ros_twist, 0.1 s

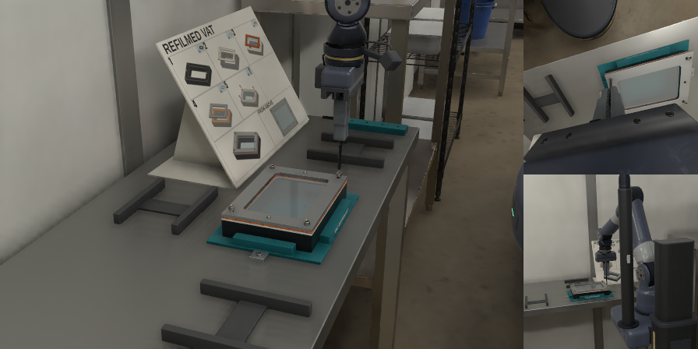R 471 113 994, 1 0 -100, -1 100 0, 4. Base. Camera 220 1150 1382, 33 -85 -40, -94 -35 -1

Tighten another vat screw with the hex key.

twist: {linear: {x: 0.000, y: 0.000, z: -0.031}, angular: {x: 0.00, y: 0.00, z: 0.00}}
gripper: {position: 0.000}
cmd_vel: {linear: {x: 0.000, y: 0.000}, angular: {z: 0.00}}
